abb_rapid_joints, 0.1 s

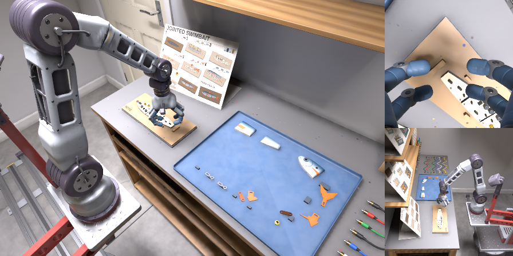R joints -5 11 128 -2 42 -132, 699 25 79, -4 -3 -100, -75 67 1, 41, tips 18 -29 131, 18 29 131, -18 29 131, -18 -29 131. Torso joints 303. Base. Camera 290 -616 806, 44 54 -72, 70 -71 -9
MoveAbsJ [-4.7,11.5,128.4,-2.2,42.3,-132.0], vmax, fine, tool0;
g_MoveTo 41.4;
Set_thumb [18.4,-28.8,130.6];
Set_index [18.4,28.6,130.6];
Set_middle [-18.4,29.0,130.8];
Set_ring [-18.4,-29.1,130.5];
Set_torso [303.2];
Set_base [0.0,0.0,0.0];

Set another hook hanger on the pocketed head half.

MoveAbsJ [5.6,10.0,130.7,-0.2,39.5,-132.7], vmax, fine, tool0;
g_MoveTo 41.7;
Set_thumb [18.4,-28.7,130.6];
Set_index [18.4,28.8,130.4];
Set_middle [-18.4,29.1,130.7];
Set_ring [-18.4,-29.2,130.4];
